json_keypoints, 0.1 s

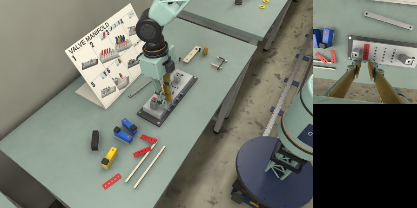R 411 -605 956, 0 21 -98, -100 1 0, 28. Camera 969 -280 1733, -52 -35 -78, -56 83 0
{"arm": {"points": [410.7, -630.6, 1073.7, 435.1, -605.4, 956.5, 386.7, -604.8, 956.5]}}

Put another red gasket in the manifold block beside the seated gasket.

{"arm": {"points": [425.9, -630.3, 1108.9, 450.2, -605.1, 991.6, 401.9, -604.7, 991.7]}}
